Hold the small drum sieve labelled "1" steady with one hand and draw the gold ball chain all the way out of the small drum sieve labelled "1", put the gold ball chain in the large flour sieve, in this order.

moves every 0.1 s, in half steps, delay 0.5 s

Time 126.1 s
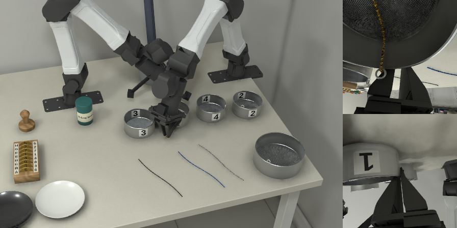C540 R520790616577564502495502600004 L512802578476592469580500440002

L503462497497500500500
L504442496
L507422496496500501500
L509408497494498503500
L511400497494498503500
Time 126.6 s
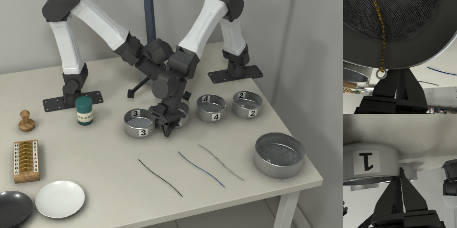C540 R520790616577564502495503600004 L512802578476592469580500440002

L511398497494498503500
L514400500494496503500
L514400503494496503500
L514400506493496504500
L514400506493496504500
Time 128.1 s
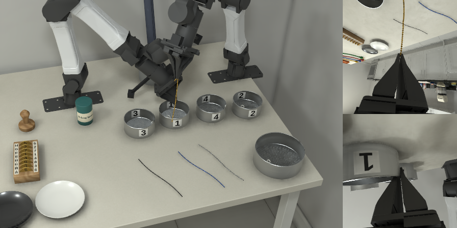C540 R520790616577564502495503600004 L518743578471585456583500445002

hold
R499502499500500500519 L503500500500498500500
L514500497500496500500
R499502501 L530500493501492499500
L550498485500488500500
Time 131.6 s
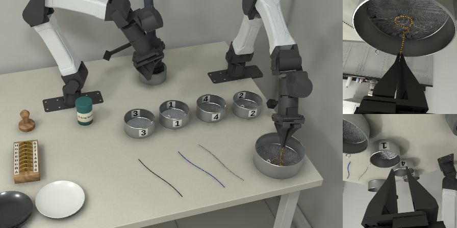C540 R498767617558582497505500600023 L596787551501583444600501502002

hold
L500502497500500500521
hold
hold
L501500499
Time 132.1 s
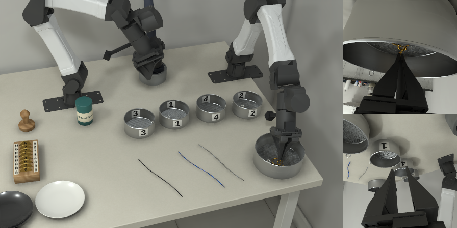C540 R498767617558582497505500600023 L596797550501584445600501503002

L501498499
L500482500499498499500
L499462501
L497430511500494500500
L494408523500490500500
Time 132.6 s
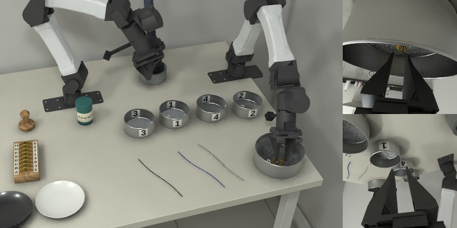C540 R498767617558582497505500600023 L596797550501584445600501503023

L492400541499488499500
L489404558499486499500
L486412572497484500500
L483424583497482500500
L485442576500486500500
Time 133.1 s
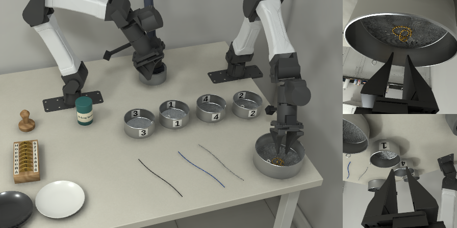C540 R498767617558582497505500600023 L596789551502583445600500505023

L486458561500488500500
L491476537
L496490518
hold
hold
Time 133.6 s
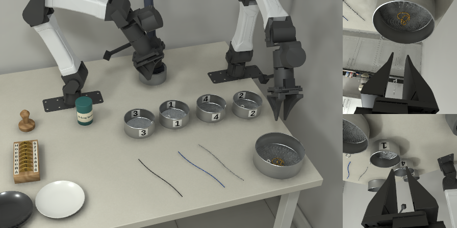C540 R498767617558582497505500600023 L593768565509582443599500516023

hold
hold
hold
hold
hold
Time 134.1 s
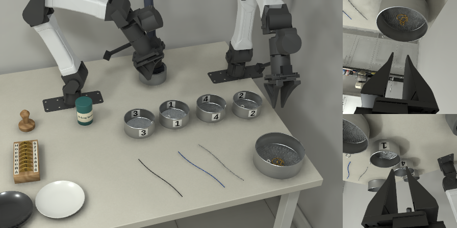C540 R498767617558582497505500600023 L592764571511582443598500520023

hold
hold
hold
hold
hold
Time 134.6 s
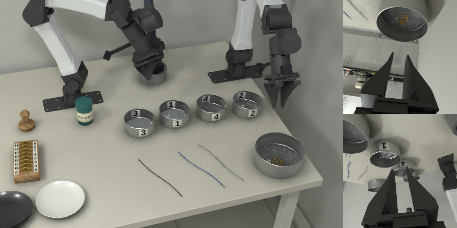C540 R498767617558582497505500600023 L592764571511582443598500520023

done
